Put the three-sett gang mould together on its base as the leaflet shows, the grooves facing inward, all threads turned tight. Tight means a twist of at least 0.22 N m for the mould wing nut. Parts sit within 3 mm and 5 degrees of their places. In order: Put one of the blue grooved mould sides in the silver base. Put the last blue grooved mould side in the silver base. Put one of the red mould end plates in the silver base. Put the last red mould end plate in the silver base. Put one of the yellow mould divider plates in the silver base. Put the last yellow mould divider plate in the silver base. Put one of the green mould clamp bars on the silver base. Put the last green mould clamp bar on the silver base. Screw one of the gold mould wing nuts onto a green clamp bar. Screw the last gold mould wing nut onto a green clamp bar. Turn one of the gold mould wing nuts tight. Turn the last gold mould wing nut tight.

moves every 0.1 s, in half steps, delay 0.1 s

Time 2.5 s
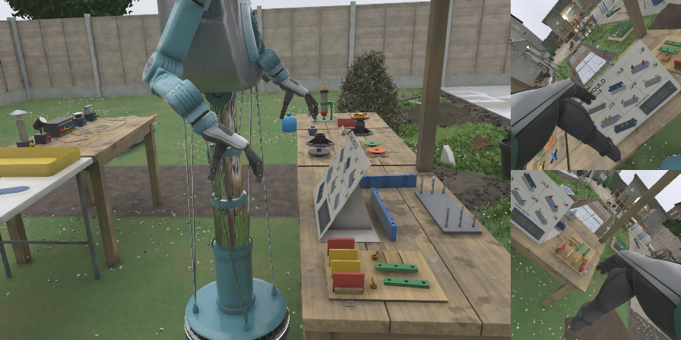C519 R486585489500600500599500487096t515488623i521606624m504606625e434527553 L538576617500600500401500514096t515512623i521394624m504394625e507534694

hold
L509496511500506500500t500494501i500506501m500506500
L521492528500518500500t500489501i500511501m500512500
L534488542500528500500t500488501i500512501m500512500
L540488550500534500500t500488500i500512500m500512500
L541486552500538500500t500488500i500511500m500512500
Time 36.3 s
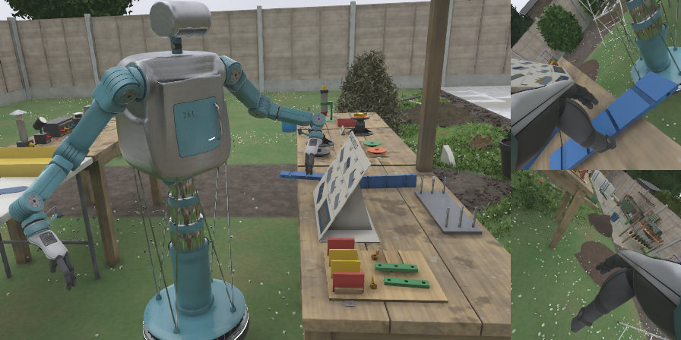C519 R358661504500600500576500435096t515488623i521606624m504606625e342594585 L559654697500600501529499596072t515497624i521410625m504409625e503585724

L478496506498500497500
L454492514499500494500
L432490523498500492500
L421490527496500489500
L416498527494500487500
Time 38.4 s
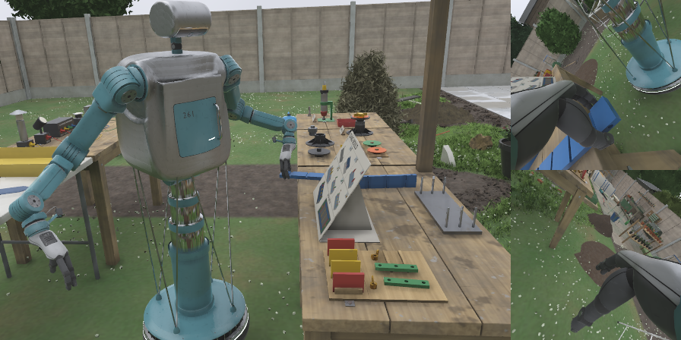C519 R358661504500600500576500435096t515488623i521606624m504606625e342594585 L533662705513599496529500596058t515490624i521417625m504417625e473587731

Lt500496500i501500500m500501500
Lt500501500i501500500
Lt501485498i500510499m500505499
Lt502469493i499521496m500511497
Lt504458487i499528493m500516496
hold
Lt504458486i499529492m501517496
hold
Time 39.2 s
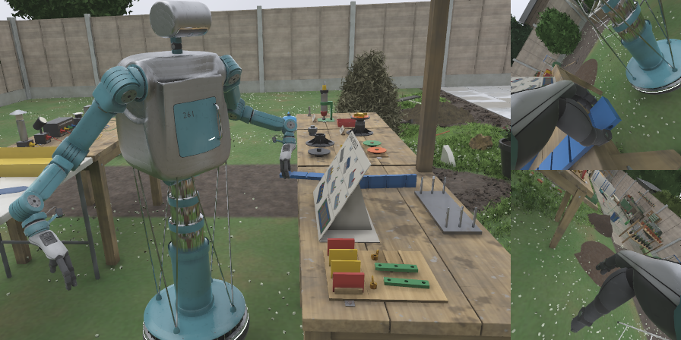C519 R358661504500600500576500435096t515488623i521606624m504606625e342594585 L533662705513599496529500596048t515484624i522421625m504421625e473587731

hold
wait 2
L498496497514500496500
L498492492527500491500
L497490490533500489500
L497490490533500489500
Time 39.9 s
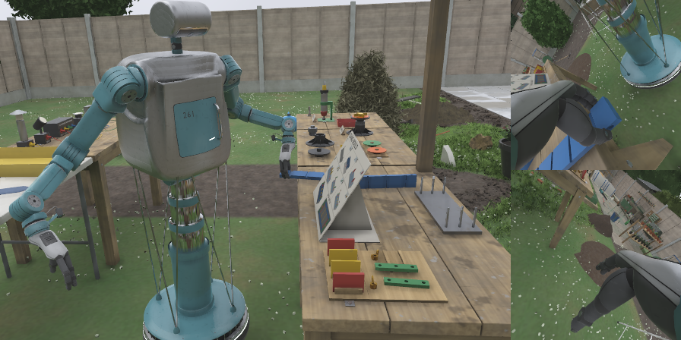C519 R358661504500600500576500435096t515488623i521606624m504606625e342594585 L533661705517598509529487595048t516485624i522422625m505421625e471586732

L497490488533500489500
L497492488535500488500
L497492488535500488500
L497494488533500489500
L497492488533500489500
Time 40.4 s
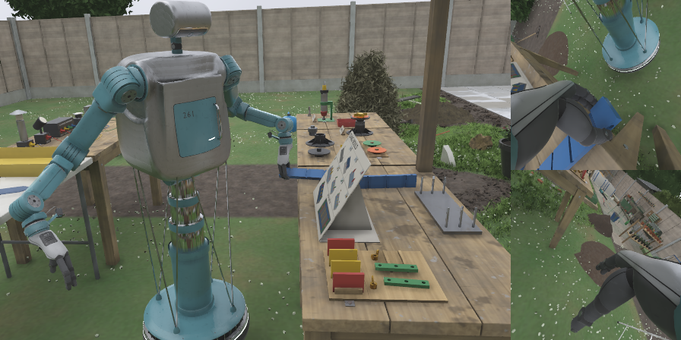C519 R358661504500600500576500435096t515488623i521606624m504606625e342594585 L533659703526589538526455586048t516485624i522422625m505421625e469584734

L497492488533502489500e505518485
L497496488534502491500e509522483
L496498489534500491500
L496498489535500488500
L496498489535500488500
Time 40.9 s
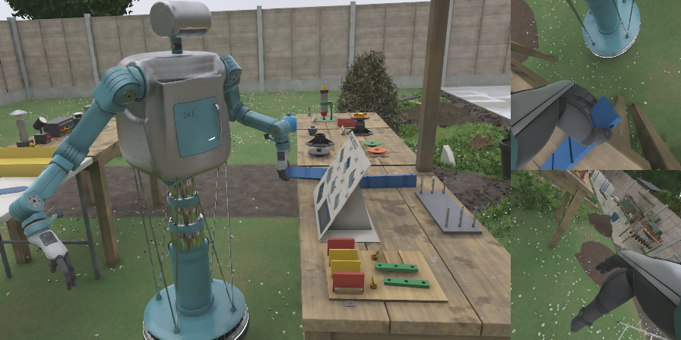C519 R358661504500600500576500435096t515488623i521606624m504606625e342594585 L532658701534570563521429568048t517485624i522421625m505421625e471588730

L497500488533500489500
L497500488533500489500
L497502488535500488500
L497502488536500490500
L497502490534500491500
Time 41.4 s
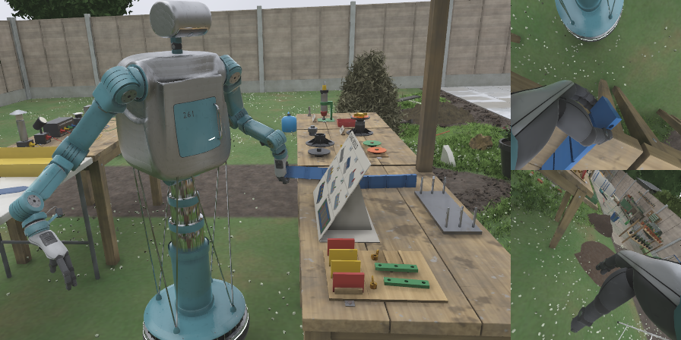C519 R358661504500600500576500435096t515488623i521606624m504606625e342594585 L531658699539543581512410542048t516484624i522421625m505421625e476595723

L497504490533500489500
L496506489533500489500
L496506489533500489500
L497506490533500489500
L498506492532500490500
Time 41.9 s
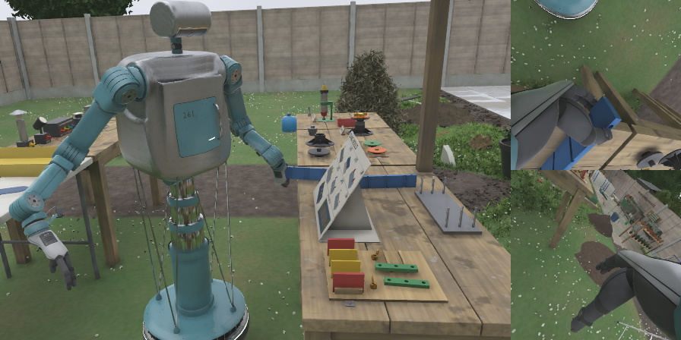C519 R358661504500600500576500435096t515488623i521606624m504606625e342594585 L531658697542512590503401512048t516484624i522421625m505421625e480603712

L499504494520500495500
hold
hold
hold
hold
L500500500t501478496i499515498m500509499
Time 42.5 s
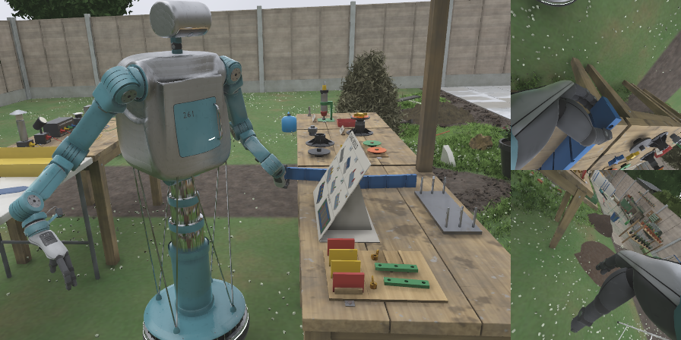C519 R358661504500600500576500435096t515488623i521606624m504606625e342594585 L530658696542500591500400500049t516484624i522421625m505420626e481606706

Lt499500500i500501500m500501500
Lt500501500i500499500m500499500
Lt500501500i500499500m500499500
Lt500501500i500499500m500499500
Lt500502500i500498500m500498500
Lt500510500i500492500m500492500
Lt500512500i499486500m500486499
Lt500511500
